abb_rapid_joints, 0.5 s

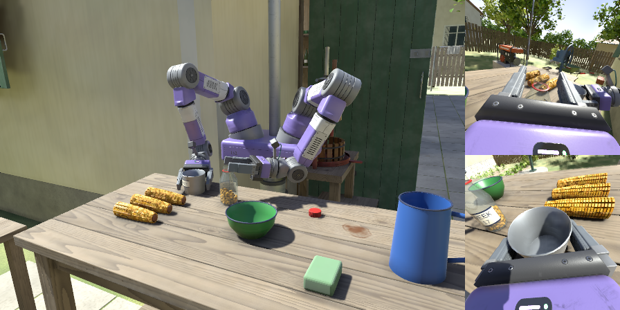R joints 1 59 -15 134 -28 -80 166, 478 -107 830, 86 38 -33, 41 -91 0, 94. L joints 29 58 11 119 106 75 -13, 494 55 932, 62 -76 18, -77 -64 0, 62. Torso joints 194. Camera 1402 572 1252, -84 -47 -27, -48 88 -4
T_ROB_R: MoveAbsJ [0.6,58.6,-15.4,134.3,-28.2,-80.2,166.0], vmax, fine, tool0;
T_ROB_R: g_MoveTo 94.0;
T_ROB_L: MoveAbsJ [29.0,58.4,11.4,119.3,105.6,74.7,-12.5], vmax, fine, tool0;
T_ROB_L: g_MoveTo 62.4;
Set_torso [194.1];

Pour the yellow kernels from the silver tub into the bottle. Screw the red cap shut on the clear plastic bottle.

T_ROB_R: MoveAbsJ [6.2,50.7,-9.9,140.3,-29.7,-76.6,160.9], vmax, fine, tool0;
T_ROB_L: MoveAbsJ [32.3,53.3,9.0,124.4,102.9,75.1,-9.8], vmax, fine, tool0;
